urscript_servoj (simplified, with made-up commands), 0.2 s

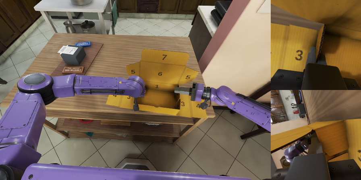R joints 57 70 95 96 1 -49 -5, 517 -199 901, 29 92 -27, -8 -26 -96, 0. L joints 80 25 79 101 -102 -85 105, 517 21 840, 41 -3 -91, -8 -100 0, 7. Torso joints 749. Base. Head 3 55. Camera 121 4 1454, 57 3 -82, 6 -100 0
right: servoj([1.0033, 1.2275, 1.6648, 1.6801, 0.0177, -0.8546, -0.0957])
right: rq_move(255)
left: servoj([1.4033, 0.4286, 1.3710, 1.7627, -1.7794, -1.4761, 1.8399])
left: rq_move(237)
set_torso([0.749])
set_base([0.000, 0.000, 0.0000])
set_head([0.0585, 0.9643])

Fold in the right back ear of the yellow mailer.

right: servoj([1.0370, 1.3462, 1.6581, 1.7169, 0.0275, -0.9424, -0.0325])
left: servoj([1.3974, 0.4254, 1.3609, 1.7645, -1.8148, -1.4749, 1.8614])
left: rq_move(255)
set_base([0.000, 0.000, 0.0001])
